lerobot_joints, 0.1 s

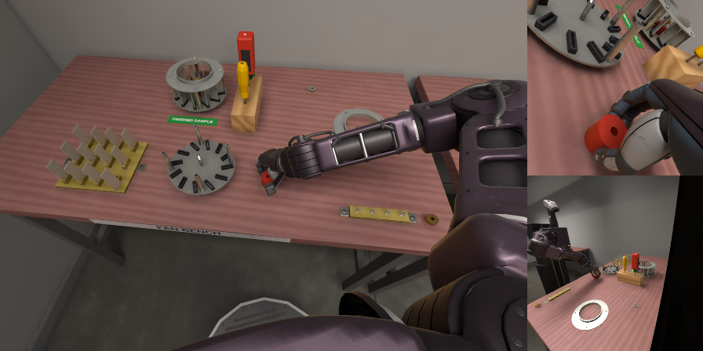R joints 84 49 -117 121 28 -51 79, 451 -113 25, 0 0 -100, 94 35 0, 27, tips 13 21 104, 21 61 105, 5 59 105, -8 34 49, -18 34 44. Torso joints 669. Base. Head -14 56. Camera 120 -19 558, 54 -13 -83, -23 -97 0
{"j1.pos": 83.5, "j2.pos": 49.1, "j3.pos": -117.3, "j4.pos": 120.8, "j5.pos": 27.8, "j6.pos": -50.7, "j7.pos": 79.1, "grip.pos": 33, "thumb_x.pos": 12.6, "thumb_y.pos": 20.8, "thumb_z.pos": 104.3, "index_x.pos": 20.6, "index_y.pos": 61.1, "index_z.pos": 105.2, "middle_x.pos": 5.2, "middle_y.pos": 59.4, "middle_z.pos": 104.6, "ring_x.pos": -8.2, "ring_y.pos": 33.7, "ring_z.pos": 49.2, "little_x.pos": -18.0, "little_y.pos": 33.7, "little_z.pos": 44.4, "t1.pos": 669.5, "forward.pos": 0.0, "left.pos": 0.0, "turn_left.pos": 0.0, "pan.pos": -13.5, "tilt.pos": 56.5}

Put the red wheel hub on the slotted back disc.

{"j1.pos": 87.5, "j2.pos": 48.3, "j3.pos": -116.0, "j4.pos": 122.8, "j5.pos": 33.1, "j6.pos": -53.9, "j7.pos": 78.8, "grip.pos": 15, "thumb_x.pos": 13.8, "thumb_y.pos": 34.8, "thumb_z.pos": 101.0, "index_x.pos": 19.4, "index_y.pos": 52.7, "index_z.pos": 103.6, "middle_x.pos": 5.2, "middle_y.pos": 54.1, "middle_z.pos": 103.3, "ring_x.pos": -8.3, "ring_y.pos": 33.8, "ring_z.pos": 49.0, "little_x.pos": -17.8, "little_y.pos": 34.2, "little_z.pos": 43.5, "t1.pos": 669.8, "forward.pos": 0.0, "left.pos": 0.0, "turn_left.pos": 0.0, "pan.pos": -13.5, "tilt.pos": 56.5}
